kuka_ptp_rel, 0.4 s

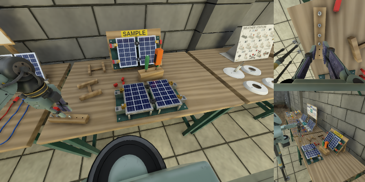R joints -105 102 73 117 -109 -100 88, 514 288 943, -1 -1 -100, 97 -23 0, 20. Torso joints 614. Base. Head -11 49. Camera 233 -15 1341, 65 -13 -75, -20 -98 0

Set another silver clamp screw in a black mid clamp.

PTP_REL {A1 -0.06, A2 -0.19, A3 0.17, A4 -0.09, A5 0.26, A6 0.02, A7 0.22}
